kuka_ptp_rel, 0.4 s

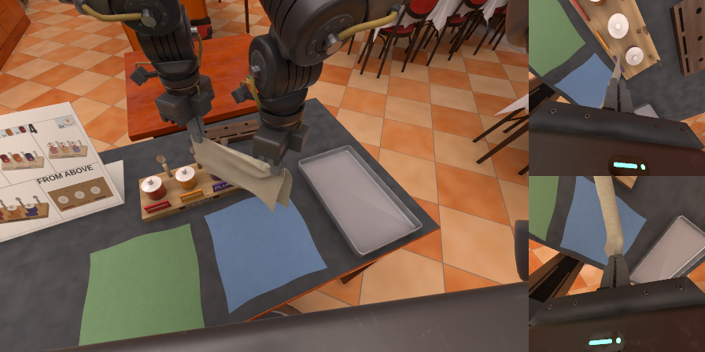R joints 122 12 -100 121 -70 25 144, 403 -68 242, 0 0 -100, 84 -54 0, 2. L joints 122 11 -113 97 -70 29 -127, 517 95 242, 0 0 -100, 84 -54 0, 2. Torso joints 657. Base. Head -7 53. Camera 125 -9 585, 60 -7 -80, -12 -99 0

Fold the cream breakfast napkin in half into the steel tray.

R: PTP_REL {A1 -0.02, A2 -0.05, A3 -0.03, A4 -0.09, A5 -0.01, A6 0.01, A7 -0.06}
R: GRIP(3.0)
L: PTP_REL {A1 -0.02, A2 0.02, A3 -0.03, A4 -0.04, A5 0.01, A6 0.00, A7 -0.07}
L: GRIP(3.1)
SET_base({forward -0.6, left 0.0, turn_left -14.02})
